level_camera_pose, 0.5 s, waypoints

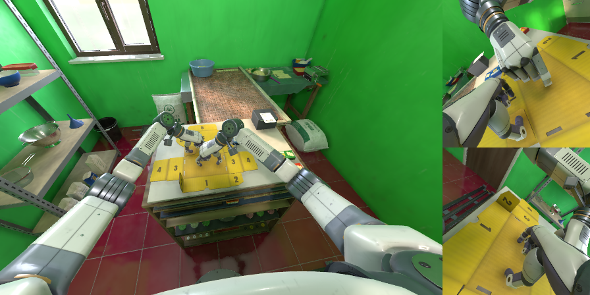R -56 550 429, -1 100 1, -99 0 -14, 43, tips 16 7 118, 15 87 120, 6 44 74, -10 40 66, -21 39 60. L -119 551 509, 9 100 2, -98 9 -15, 29, tips 15 -17 107, 16 -77 108, 6 -44 74, -10 -40 67, -21 -39 60. Base. Head -9 46. Camera 574, 0 72 70, 100 0 0
R486638357499600501401500486043t500500500i500500500m500500500r500500500l500500500 L470638377509600502402509485029t500500500i500500500m500500500r500500500l500500500 B500500500 E500500

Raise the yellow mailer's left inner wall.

R486642357500600500401500486042t496501500i502499501l500500501 L449627366513599502402513486028t500499500i499500500m500500499 E501500
